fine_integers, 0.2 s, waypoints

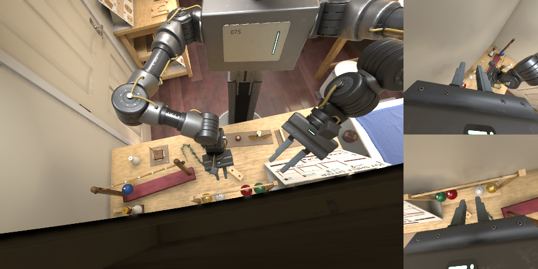R 566 -101 305, 47 14 -87, 28 -96 0, 22. L 574 57 610, 58 -58 -58, -70 -71 0, 26. Base. Camera 700 -60 1104, -36 -16 -92, -9 99 -14
56631,-10114,30508,-29413,-4164,-7739,2210,57427,5747,60966,23258,-9574,12037,2555,0,0,0

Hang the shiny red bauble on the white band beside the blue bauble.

56128,-4624,28990,-29489,-3912,-7755,2209,57443,5738,60983,23251,-9571,12039,2555,7,0,3
